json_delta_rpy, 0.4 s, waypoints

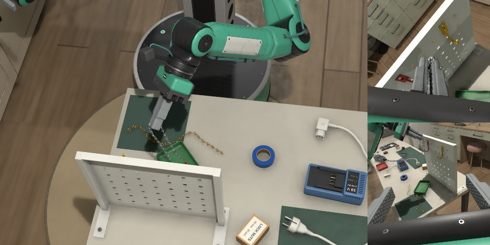R 664 -237 1215, 32 93 -19, 95 -32 1, 110. L 784 231 1162, 77 -19 -61, -58 -62 -54, 5. Camera 1369 627 2332, -45 -25 -86, -35 93 -9

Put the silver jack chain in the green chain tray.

{"right": {"position": {"x": -0.1, "y": 0.4, "z": 0.2}}, "left": {"position": {"x": -41.9, "y": 29.1, "z": -81.8}, "rotation": {"roll": -17.0, "pitch": 7.5, "yaw": 4.4}, "grip": 0.00}}
